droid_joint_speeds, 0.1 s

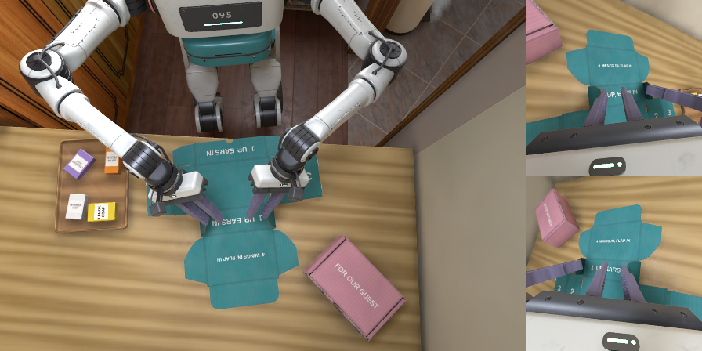R joints 107 31 -100 80 -78 56 -127, 637 -73 91, 41 40 -82, 1 -90 -44, 32. L joints 98 28 -86 80 -91 65 -119, 635 46 92, 43 -39 -82, 2 -90 43, 32. Torso joints 206. Base. Camera 736 45 983, -22 3 -98, 9 100 1

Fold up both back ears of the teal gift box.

[0.22, 0.27, -0.06, 0.15, 0.11, 0.41, -0.28, 0.75, 0.18, 0.27, 0.00, 0.16, 0.18, 0.43, -0.26, 0.75, -0.006, 0.000, 0.000, 0.00]
